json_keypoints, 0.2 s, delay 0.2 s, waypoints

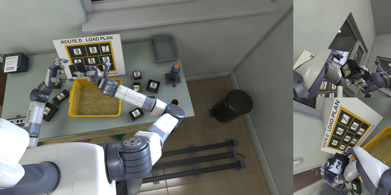R 541 10 256, 35 94 -1, 66 -25 -71, 70, tips 15 4 125, 23 89 126, 6 89 125, -10 43 56, -22 42 51. L 550 72 256, 4 -100 6, -77 -6 -64, 81, tips 15 1 124, 24 -95 125, 6 -95 125, -10 -40 66, -22 -39 59. Base. Camera 46 -255 1052, 35 -6 -93, -15 -99 1
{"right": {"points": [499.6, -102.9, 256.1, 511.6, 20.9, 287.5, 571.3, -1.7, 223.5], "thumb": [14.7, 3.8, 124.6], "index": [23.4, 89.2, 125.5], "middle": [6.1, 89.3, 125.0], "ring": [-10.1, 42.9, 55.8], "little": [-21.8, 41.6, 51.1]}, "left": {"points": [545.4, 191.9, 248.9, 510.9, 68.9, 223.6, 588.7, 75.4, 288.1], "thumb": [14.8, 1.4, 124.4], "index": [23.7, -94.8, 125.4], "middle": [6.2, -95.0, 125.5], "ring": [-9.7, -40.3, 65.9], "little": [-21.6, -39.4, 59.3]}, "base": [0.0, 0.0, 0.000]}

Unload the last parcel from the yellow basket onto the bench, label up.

{"right": {"points": [499.1, -102.7, 256.0, 515.9, 19.2, 282.0, 565.8, 0.3, 228.6], "thumb": [16.0, 30.5, 122.6], "index": [22.6, 74.6, 125.4], "middle": [5.5, 74.7, 123.0], "ring": [-10.2, 43.2, 55.6], "little": [-20.6, 39.8, 52.7]}, "left": {"points": [546.7, 160.5, 248.9, 516.2, 37.9, 226.8, 585.9, 43.7, 284.7], "thumb": [14.8, -3.6, 124.4], "index": [23.7, -89.8, 125.4], "middle": [6.2, -90.0, 125.5], "little": [-21.4, -39.5, 59.4]}, "base": [0.0, -0.4, 0.000]}
